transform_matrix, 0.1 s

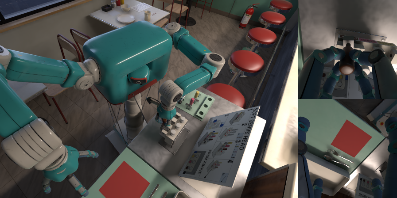R 359 -477 1199, 0 0 -100, 0 100 0, 126, tips 0 -73 123, 72 0 123, 0 72 123, -72 0 123. L 358 -74 1045, 0 0 -100, -91 41 0, 15, tips 0 13 123, 14 0 123, 0 -15 123, -15 0 122. Base. Camera 578 -403 1699, -44 43 -79, 66 75 4
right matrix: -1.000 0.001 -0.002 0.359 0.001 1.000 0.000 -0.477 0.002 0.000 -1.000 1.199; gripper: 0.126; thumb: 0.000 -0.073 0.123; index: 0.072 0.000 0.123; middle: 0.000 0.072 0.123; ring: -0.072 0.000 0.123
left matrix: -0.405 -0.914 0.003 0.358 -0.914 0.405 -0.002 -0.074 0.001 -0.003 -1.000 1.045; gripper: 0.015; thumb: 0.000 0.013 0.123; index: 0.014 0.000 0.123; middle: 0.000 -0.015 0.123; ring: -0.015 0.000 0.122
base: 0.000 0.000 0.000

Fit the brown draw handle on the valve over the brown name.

left matrix: -0.506 -0.862 0.002 0.364 -0.862 0.506 -0.002 -0.071 0.001 -0.002 -1.000 1.044; gripper: 0.000; thumb: 0.000 -0.001 0.115; index: -0.003 0.000 0.113; middle: -0.001 0.006 0.111; ring: 0.001 0.000 0.113
